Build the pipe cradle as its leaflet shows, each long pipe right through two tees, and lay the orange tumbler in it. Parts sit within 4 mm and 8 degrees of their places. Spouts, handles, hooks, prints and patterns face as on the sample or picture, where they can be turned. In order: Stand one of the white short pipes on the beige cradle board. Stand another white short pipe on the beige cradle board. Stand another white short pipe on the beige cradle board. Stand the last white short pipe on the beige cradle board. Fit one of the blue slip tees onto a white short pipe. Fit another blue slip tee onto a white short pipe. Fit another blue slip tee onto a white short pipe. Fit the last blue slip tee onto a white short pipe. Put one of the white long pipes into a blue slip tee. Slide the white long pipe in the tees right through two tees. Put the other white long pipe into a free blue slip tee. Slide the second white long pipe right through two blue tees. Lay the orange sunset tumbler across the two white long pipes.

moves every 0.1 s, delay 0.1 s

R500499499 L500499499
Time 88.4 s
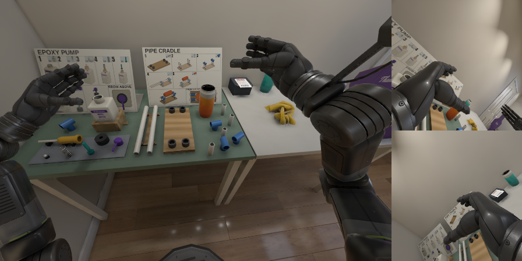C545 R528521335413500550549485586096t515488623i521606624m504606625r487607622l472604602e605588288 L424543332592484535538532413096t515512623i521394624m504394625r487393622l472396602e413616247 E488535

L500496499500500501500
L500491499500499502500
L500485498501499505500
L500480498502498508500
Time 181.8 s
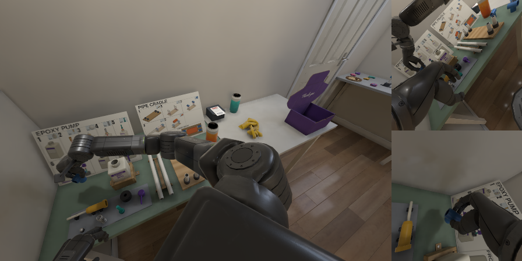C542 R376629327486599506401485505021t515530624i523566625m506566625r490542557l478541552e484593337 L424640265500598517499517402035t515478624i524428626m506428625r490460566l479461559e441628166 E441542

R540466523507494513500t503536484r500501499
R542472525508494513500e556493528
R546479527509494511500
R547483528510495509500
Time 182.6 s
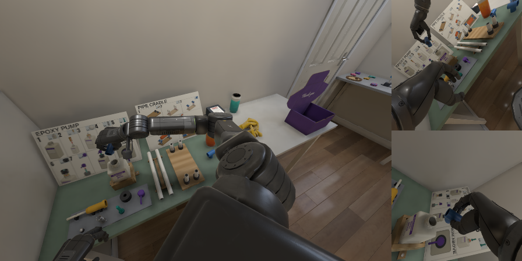C542 R410614350460588525409463483021t515530624i523566625m506566625r490542556l478542551e529583354 L424640265500598517499517402035t515478624i524428626m506428625r490460566l479461559e441628165 E441542

R545501529508496497500
R545504529507496495500
R545506531506496493500
R545508530504496491500
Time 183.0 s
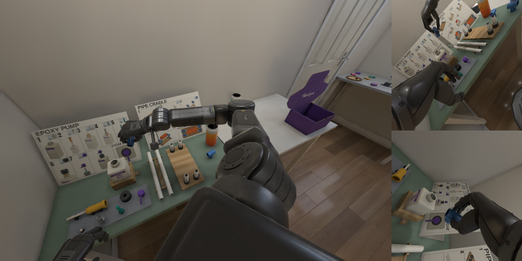C542 R426615361462587532408469476021t515530624i523566625m506566625r490542556l478542551e542574355 L424640265500598517499517402035t515478624i524428626m506428625r490460566l479461559e440628165 E441542

R544509531501496489500
R543511531499496487500
R543514531496495486500
R542515530494495486500
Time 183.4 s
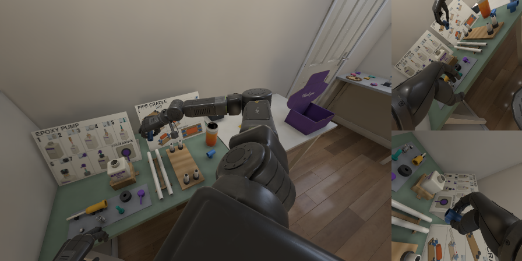C542 R447621376476592530406485470021t515530624i523566625m506566625r490542556l478542551e554562354 L424640265500598517499517402035t515478624i524428626m506428625r490460566l479461559e440628165 E441542

R542517530491494487500
R540519529490494487500
R539522529488494488500
R537524528486493489500
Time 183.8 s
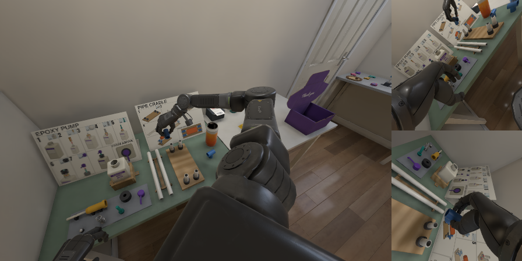C542 R462628386489598518407496464021t515530624i523566625m506566625r490542556l478542551e555561354 L424640265500598517499517402035t515478624i524428626m506428625r490460566l479461559e440628165 E441542

R530524523487494492500
R523523517490495494500
R514519510494496496500
R507513504497497498500
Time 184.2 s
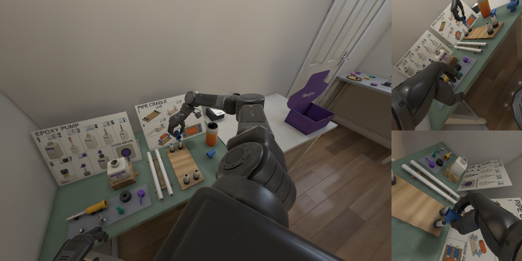C543 R474638394498600501410499457021t515530624i523566625m506566625r490542556l478542551e548568355 L424640265500599517499517402035t515478624i524428626m506428625r490460566l479461559e440628165 E441542

R502506501
hold
R499499499501500499500
hold
